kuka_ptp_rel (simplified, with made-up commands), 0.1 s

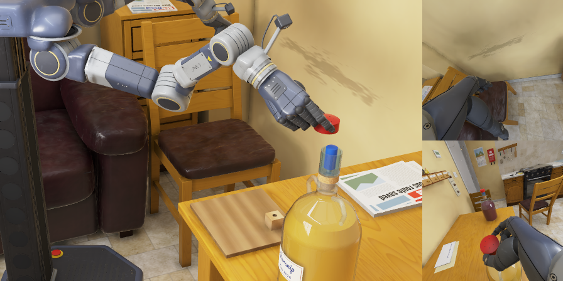R joints 16 82 39 57 -32 -69 47, 670 -578 424, 76 10 -64, 12 -99 0, 27, tips 15 18 124, 14 75 125, 6 45 63, -10 43 56, -22 41 51. L joints 43 96 -82 100 62 -103 103, 520 235 271, 3 -5 -100, -63 -77 2, 96, tips 15 12 123, 21 -106 124, 4 -106 125, -13 -107 122, -28 -104 102. Torso joints 549. Base. Camera 398 -1660 950, 4 88 -47, 100 -3 2

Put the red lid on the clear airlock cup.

R: PTP_REL {A1 1.14, A2 0.25, A3 0.19, A4 -2.17, A5 0.35, A6 1.44, A7 0.07}
R: GRIP(12.0)
